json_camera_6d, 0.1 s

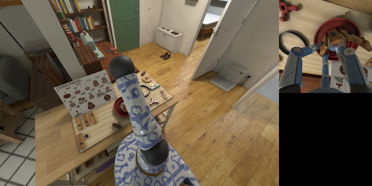R -63 27 899, 1 65 76, -96 23 -18, 29, tips 0 -27 146, 18 11 147, -17 9 147. Base. Camera 853, 0 -66 -75
{"arm": {"position": [-0.063, 0.027, 0.899], "rotation": [0.285, 0.723, -0.630, -0.958, 0.225, -0.175], "gripper": 0.029, "thumb": [0.000, -0.027, 0.146], "index": [0.018, 0.011, 0.147], "middle": [-0.017, 0.009, 0.147]}, "base": [0.000, 0.000, 0.000]}

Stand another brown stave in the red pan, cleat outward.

{"arm": {"position": [-0.063, 0.024, 0.893], "rotation": [0.285, 0.723, -0.629, -0.958, 0.225, -0.175], "gripper": 0.052, "thumb": [0.000, -0.039, 0.140], "index": [0.032, 0.019, 0.140], "middle": [-0.033, 0.018, 0.140]}, "base": [0.000, 0.000, 0.000]}
